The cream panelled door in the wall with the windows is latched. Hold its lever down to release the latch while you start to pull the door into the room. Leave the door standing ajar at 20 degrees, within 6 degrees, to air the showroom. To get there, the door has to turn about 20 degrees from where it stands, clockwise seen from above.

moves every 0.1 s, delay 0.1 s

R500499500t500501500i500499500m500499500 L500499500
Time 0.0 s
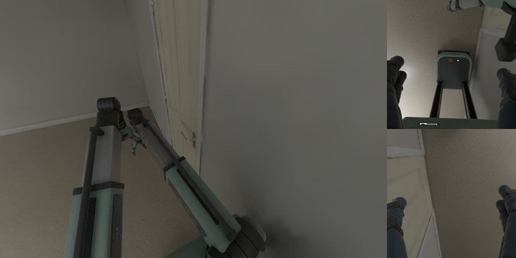C538 R430646387500600500410500457126t500425646i512574647m488574647e445590368 L426617355500600501590500543126t500575645i512426647m488426647e430566333

R504500501502499498500t500512500i500488500m500488500 L496499499500499500500
R509501502504499496500 L490499497500498500500
R518503505508498492500t500511499i500489499m500489499 L482499495500496500500
R526505507512497488500t500507499i500490499m500490499 L476499493500495500500
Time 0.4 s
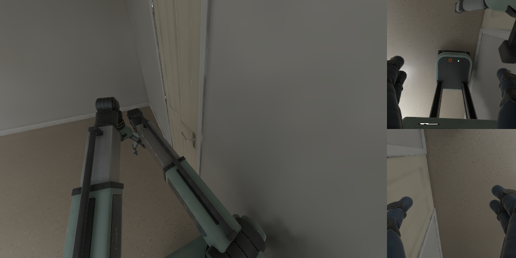C538 R432647387503600503410505456107t500437646i512561647m488561647e445591366 L423617355500600501590500544126t500575645i512426647m488426647e428566332

R532506509515495485500t500506500i500489500m500489500 L472499492500493500500
R536507510517495484500t500506500i500488500m500488500 L468499490500492500500
R537508511518495483500t500506500i500488500m500488500 L466500489500492500500
R537508511518495483500t500507500i500488500m500488500 L464500487500492500500
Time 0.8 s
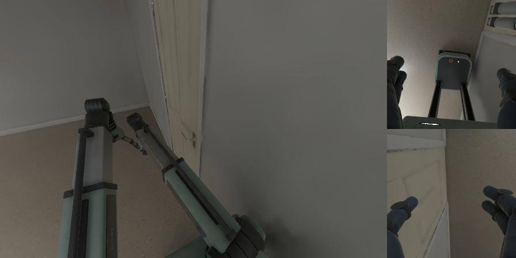C538 R443649391518596520415526455087t500444646i512548647m488548647e448595360 L414617352500600501586499551126t500575645i512426647m488426647e421566330

R537508511518494482500t500508500i500488500m500488500 L462500485500491500500
R537508511518494482500t500509500i500495500m500495500 L461499484500491501500
R538508511518495482500t500509500i500495500m500495500 L461499483500490501500
R538508511518495483500t500509500i500497500m500497500 L461499482500490501500
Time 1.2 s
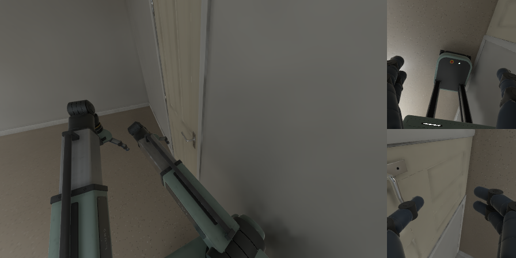C538 R454652395534585539425550457068t500454646i512539647m488539647e450603353 L402617348500600501581500559126t500575645i512426647m488426647e411566326

R538508511517495483500t500509500 L462499481500490500500
R538509511517495483500t500502500i500496500m500496500 L463499480500491500500
R538509511517495483500t500508499i500491499m500491499 L465499479500491500500
R538509511518495483500t500504500i500497500m500497500 L467499479500492500500
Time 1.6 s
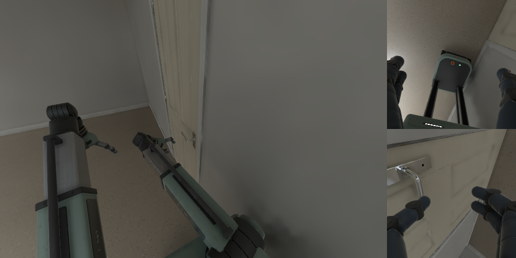C538 R465654398545572554436567463058t500460646i512536647m488536647e454610348 L392617342500600501575499566126t500575645i512426647m488426647e403566323

R538509511518494483500t500502500i500502500m500502500 L469499480500492500500
R539509511518494482500 L471499481500492501500
R535509510516495484500 L474499483499493501500
R529507508513496487500 L478499485499494501500
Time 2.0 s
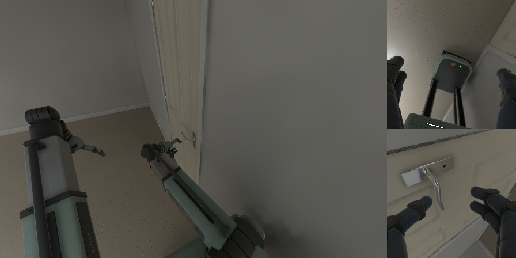C538 R477656402553551568452584474054t500463646i512535646m488535646e461622342 L382617336500600501569499572126t500575645i512426647m488426647e395566318

R520505506509497491500 L484499488500496500500
L491500493500497500500
hold
R502500500501500499500 L499499499
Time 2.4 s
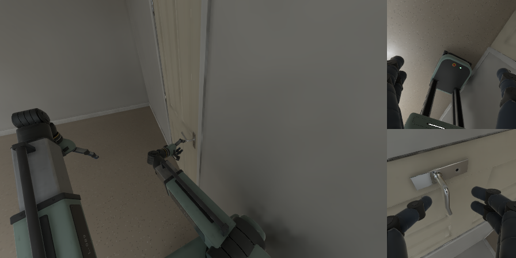C538 R484658404555539574462590481055t500463646i512536646m488536646e466631340 L377617333500600501565500576126t500575645i512426647m488426647e390566314

L500499500
hold
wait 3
R501498500
hold
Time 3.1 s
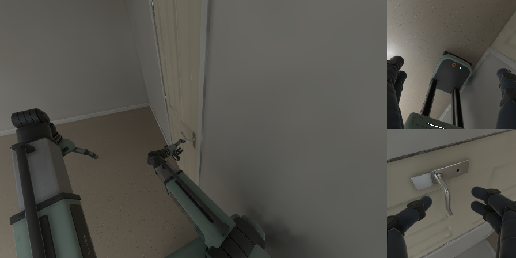C538 R484658404555538574462591482055t500463646i512536646m488536646e466631340 L377617333500600501565500576126t500575645i512426647m488426647e390566314

hold
hold
R500500501
R501500507502497501500
R501501514503493502500
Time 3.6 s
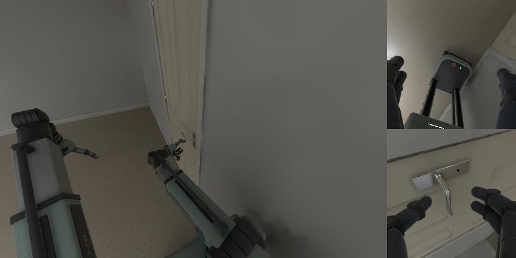C538 R484658404555538574462591482055t500463646i512536646m488536646e467631340 L377617333500600501565500576126t500575645i512426647m488426647e390566314

R503501524505488503500
R503502531507483503500
R503502536509480504500
R503503536509478504500t500505500i500495500m500495500
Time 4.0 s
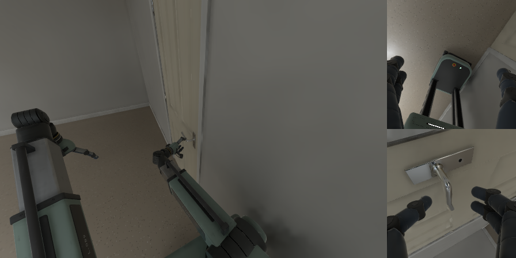C538 R484658413542534584462591482055t500463646i512536646m488536646e474633342 L377617333500600501565500576126t500575645i512426647m488426647e390566314

R503503535509478504500
R502503533509478504500t500505500i500495500m500495500
R502504530508480504500t500505500i500495500m500495500
R501504526507483504500t500505500i500495500m500495500
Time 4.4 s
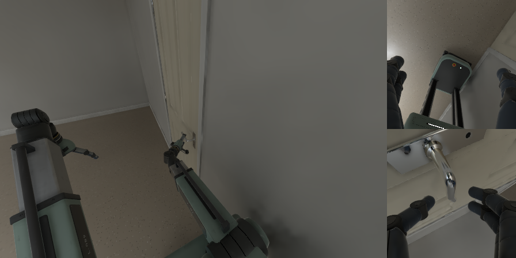C538 R485659423523528593462591482046t500468646i512531647m488531647e482636344 L377617333500600501565500576126t500575645i512426647m488426647e390566314

R500504523t500505500i500495500m500495500
R500503521t500505500i500495500m500495500
R500502516501497500500t500505500i500495500m500495500
Rt500505500i500495500m500495500
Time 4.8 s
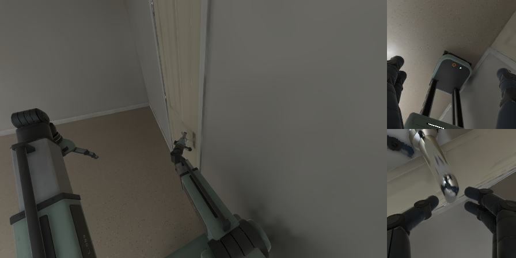C538 R484660431511524597462591482033t500475646i512525647m488525647e489640350 L377617333500600501565500576126t500575645i512426647m488426647e390566314

Rt500505500i500495500m500495500
Rt500505500i500495500m500495500
Rt500505500i500495500m500495500
Rt500505500i500495500m500495500
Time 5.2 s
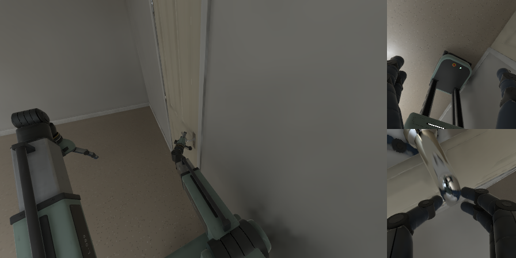C538 R485661432510523597462591482023t500480646i512520647m488520647e489640351 L377617333500600501565500576126t500575645i512426647m488426647e390566314

Rt500505500i500495500m500495500
Rt500505500i500495500m500495500
Rt500501500i500495500m500495500
Rt500499500i500495500m500495500
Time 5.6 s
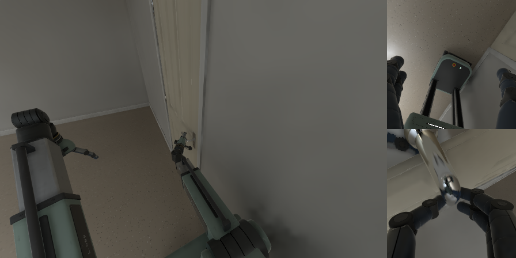C538 R485660432510523597462591482013t500484646i512514647m488514647e489640351 L377617333500600501565500576126t500575645i512426647m488426647e390566314

Ri500495500m500495500 L500499500
Ri500495500m500495500
Ri500495500m500495500
Rt500502499i500499499m500499499
Rt500511496i500494497m500494497
Rt500519492i500488494m500488494
R500499500499500500500t500523489i500483492m500483492
R500501500496500498500
